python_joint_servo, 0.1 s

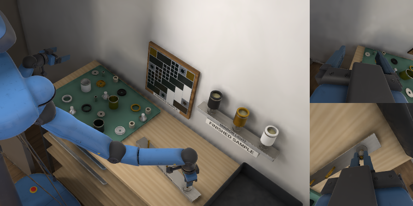R joints 53 48 55 4 -95 -22, 476 -718 78, 13 -7 -99, -51 -86 -1, 17. L joints 8 -11 143 0 -60 0, 517 272 233, 94 12 -32, 13 -99 0, 94. Torso joints 680. Base. Camera -368 -1126 1573, 54 42 -73, 68 -73 8
right.servo_j([0.925, 0.830, 0.959, 0.062, -1.658, -0.378])
right.gripper.move(0.017)
left.servo_j([0.131, -0.193, 2.488, 0.004, -1.046, -0.002])
left.gripper.move(0.094)
torso.move(0.680)
base.move(0.000, 0.000, 0.000)

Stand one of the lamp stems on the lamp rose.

right.servo_j([0.926, 0.822, 0.924, 0.065, -1.611, -0.382])
right.gripper.move(0.007)
left.servo_j([0.133, -0.193, 2.489, 0.006, -1.046, -0.002])
